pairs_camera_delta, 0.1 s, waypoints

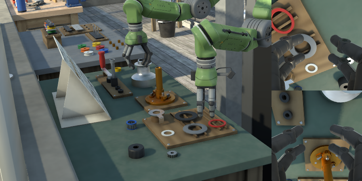R 10 -114 1931, 7 94 33, 94 -18 30, 42, tips 18 -29 146, 18 29 147, -18 29 146, -18 -29 146. L 233 63 1462, 7 94 34, -21 35 -91, 42, tips 18 29 147, 18 -29 147, -18 -29 147, -18 29 147. Base. Camera 686, -7 -94 -34

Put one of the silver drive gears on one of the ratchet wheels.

R: position x=-38 y=-47 z=+56 rotation rx=+0.6 ry=+1.8 rz=+0.3 grip=+1 thumb thumb_x=+0 thumb_y=+0 thumb_z=+0 index index_x=+0 index_y=+1 index_z=+0 middle middle_x=+0 middle_y=+0 middle_z=+0 ring ring_x=+0 ring_y=+0 ring_z=+0 | L: position x=+0 y=+0 z=+0 rotation rx=-0.2 ry=+0.3 rz=+0.2 grip=-1 thumb thumb_x=+0 thumb_y=+0 thumb_z=+0 index index_x=+0 index_y=+0 index_z=+0 middle middle_x=+0 middle_y=+0 middle_z=+0 ring ring_x=+0 ring_y=+0 ring_z=+0 | base forward=+0 left=+0 turn_left=+0.0
